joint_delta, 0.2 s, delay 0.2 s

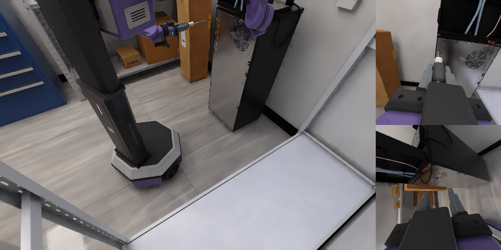R joints 145 25 -45 123 -100 76 57, 441 -444 981, 80 31 -51, -21 -64 -74, 47. L joints 31 34 100 98 -82 55 -86, 536 20 864, 92 -38 -1, -38 -92 -5, 29. Torso joints 784. Base. Camera -403 -727 1312, 51 41 -76, 60 -80 -3

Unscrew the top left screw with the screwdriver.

R500501499500499501499500 L495478520474496480506490 B500500500
